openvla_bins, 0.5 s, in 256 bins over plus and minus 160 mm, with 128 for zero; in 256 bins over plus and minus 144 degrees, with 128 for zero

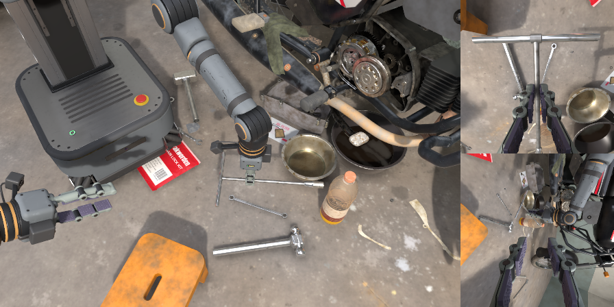R -243 86 696, 74 -15 66, 37 -72 -58, 36. L 54 65 982, 2 56 83, 10 -82 56, 8. Camera 1109, -2 -57 -82

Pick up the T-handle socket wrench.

155 141 156 128 130 130 87 91 135 109 124 131 142 1
